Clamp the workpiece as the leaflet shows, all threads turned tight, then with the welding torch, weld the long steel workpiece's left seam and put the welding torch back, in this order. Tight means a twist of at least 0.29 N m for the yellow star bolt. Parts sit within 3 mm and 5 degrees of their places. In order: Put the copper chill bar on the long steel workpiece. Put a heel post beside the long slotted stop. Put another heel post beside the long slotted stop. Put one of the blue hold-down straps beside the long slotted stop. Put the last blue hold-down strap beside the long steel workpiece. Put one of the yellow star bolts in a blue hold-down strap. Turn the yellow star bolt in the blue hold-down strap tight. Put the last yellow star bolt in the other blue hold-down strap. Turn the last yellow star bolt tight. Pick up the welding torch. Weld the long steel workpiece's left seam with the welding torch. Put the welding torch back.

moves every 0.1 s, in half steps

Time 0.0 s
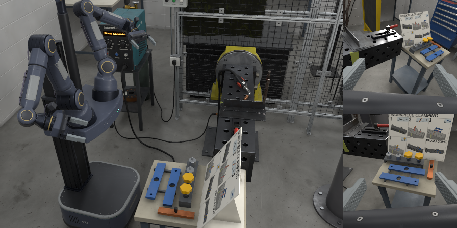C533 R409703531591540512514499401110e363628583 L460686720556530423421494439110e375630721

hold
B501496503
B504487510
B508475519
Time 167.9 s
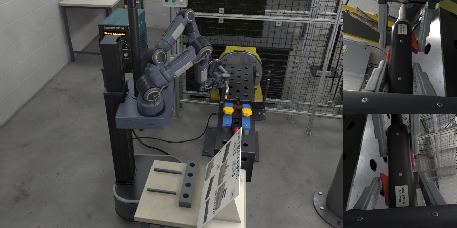C533 R582745723574524563531405500053e534661651 L581743733550517415469595500039e519662785

hold
hold
hold
R499498497
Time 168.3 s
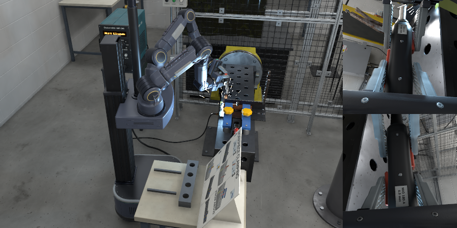C533 R582744723574524563531405500044e534661650 L581743733550517415469595500039e519662785

R499498497500500500496 L501494498
R502498497
L501494498499498497500
hold
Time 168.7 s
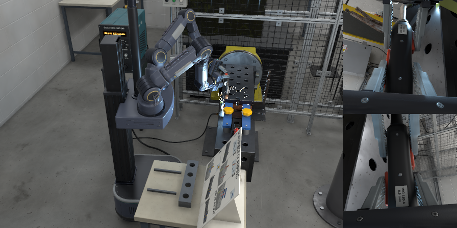C533 R583744723574524563531405500044e534661650 L581743733551517415469595500039e519662785

R501498496 L499494497
L501494498
R502498497
R501498498500500500500 L501496498
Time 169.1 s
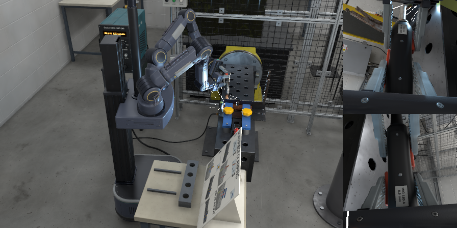C533 R583744722574524563531405500044e534661650 L582743733551517416469595500039e520662785

R501500496
R501498496 L499494497501498498500
L501494498
R501498498500500500500
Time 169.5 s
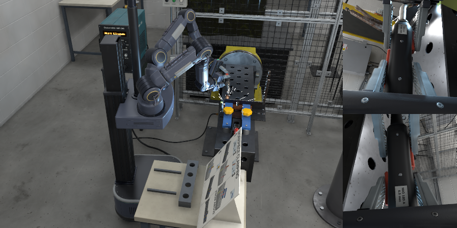C533 R584744722574523564531405500044e534661649 L582743732551517416469595500039e520662785

R501498498
L499494497
R501498496 L499494497
hold
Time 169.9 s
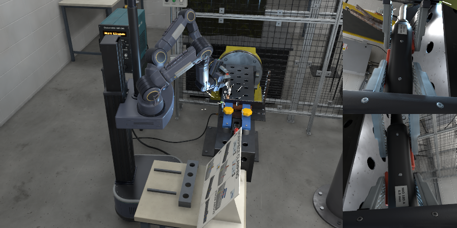C533 R584744722573523564531405500044e534661649 L583743732552517416469595500039e520662785

R501498498499498502500 L501496498499498497500
R501498498 Le506500494
R499498497 L501494498
R501498496
